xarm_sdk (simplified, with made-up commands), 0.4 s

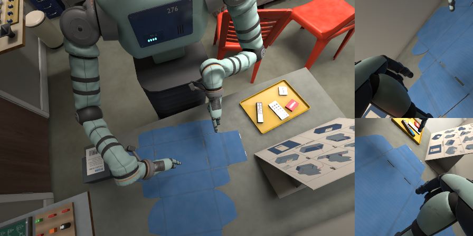R 456 -126 112, 0 1 -100, 7 100 1, 61, tips 13 -11 103, 13 89 104, 5 37 63. L 334 99 129, 12 -1 -99, -99 7 -12, 55, tips 13 7 104, 13 -85 105, 5 -37 63. Base. Camera 555 -33 803, -38 -1 -93, 25 96 -11
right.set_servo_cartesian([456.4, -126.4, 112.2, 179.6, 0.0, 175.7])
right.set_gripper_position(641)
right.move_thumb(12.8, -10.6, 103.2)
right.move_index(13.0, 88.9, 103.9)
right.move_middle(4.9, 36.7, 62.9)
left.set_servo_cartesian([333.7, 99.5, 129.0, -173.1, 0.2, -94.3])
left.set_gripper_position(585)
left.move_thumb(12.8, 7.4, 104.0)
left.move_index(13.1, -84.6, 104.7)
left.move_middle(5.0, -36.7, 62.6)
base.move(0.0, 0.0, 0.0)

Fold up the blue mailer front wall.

right.set_servo_cartesian([452.7, -125.5, 57.9, 179.8, 0.1, 175.5])
right.move_thumb(12.6, -10.3, 103.3)
right.move_index(13.2, 89.1, 104.1)
right.move_middle(4.9, 36.4, 63.0)
left.set_servo_cartesian([315.4, 40.3, 104.2, -173.1, 0.2, -94.3])
left.set_gripper_position(316)
left.move_thumb(12.9, -8.7, 91.3)
left.move_index(13.1, -68.3, 91.3)
left.move_middle(4.8, -36.6, 63.0)
base.move(0.1, 0.2, 0.0)
